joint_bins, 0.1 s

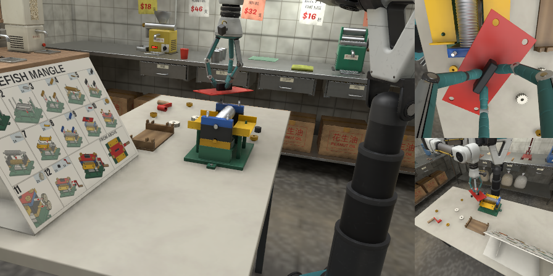R joints 103 74 -107 119 -90 85 -68, 384 -297 187, 0 -1 -100, 39 -92 1, 26, tips 0 -9 199, 21 13 200, -22 13 201. Torso joints 454. Base. Camera 823 756 413, -33 -88 -34, -94 33 6

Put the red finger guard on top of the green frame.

125 115 131 125 129 126 113 17 128 128 128 128 128 128 128 128 128 128 128 128 128
